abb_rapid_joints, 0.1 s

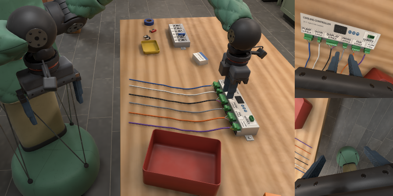R joints 109 36 -85 114 -70 98 -101, 639 -54 210, 0 0 -100, 0 -100 0, 110. L joints -40 134 29 95 122 -70 81, 800 451 104, 0 0 -100, 83 -56 0, 26. Torso joints 501. Camera 1134 -173 639, -59 48 -65, 63 77 0
T_ROB_R: MoveAbsJ [108.7,36.3,-85.1,113.5,-70.1,98.2,-100.7], vmax, fine, tool0;
T_ROB_R: g_MoveTo 110.0;
T_ROB_L: MoveAbsJ [-39.8,133.7,29.3,94.8,121.9,-70.5,81.2], vmax, fine, tool0;
T_ROB_L: g_MoveTo 25.8;
Set_torso [500.6];

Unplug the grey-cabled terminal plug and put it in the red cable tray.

T_ROB_L: MoveAbsJ [-40.0,133.7,29.3,94.8,121.8,-70.3,81.2], vmax, fine, tool0;
